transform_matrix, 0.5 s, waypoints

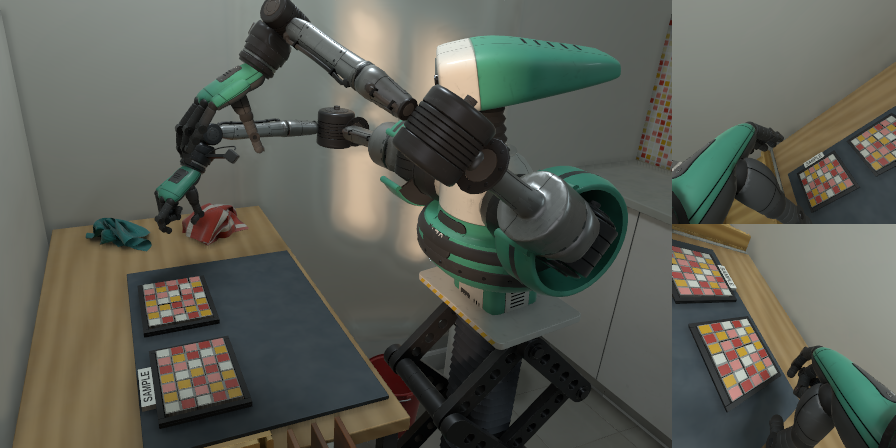R 532 -410 140, -1 -2 -100, 87 49 -1, 34, tips 15 13 110, 15 81 111, 6 43 74, -10 40 66, -22 39 60. L 489 -87 407, 0 0 -100, -100 0 0, 96, tips 15 12 123, 21 -106 124, 4 -106 125, -13 -107 122, -28 -104 102. Base. Camera 652 770 648, -36 -85 -39, -92 38 2
right matrix: -0.490 0.871 -0.005 0.532 0.871 0.490 -0.016 -0.410 -0.011 -0.012 -1.000 0.140; gripper: 0.034; thumb: 0.015 0.013 0.110; index: 0.015 0.081 0.111; middle: 0.006 0.043 0.074; ring: -0.010 0.040 0.066; little: -0.022 0.039 0.060
left matrix: 0.002 -1.000 -0.003 0.489 -1.000 -0.002 0.001 -0.087 -0.001 0.003 -1.000 0.407; gripper: 0.096; thumb: 0.015 0.012 0.123; index: 0.021 -0.106 0.124; middle: 0.004 -0.106 0.125; ring: -0.013 -0.107 0.122; little: -0.028 -0.104 0.102
base: 0.000 0.000 0.000

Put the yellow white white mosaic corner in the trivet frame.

done
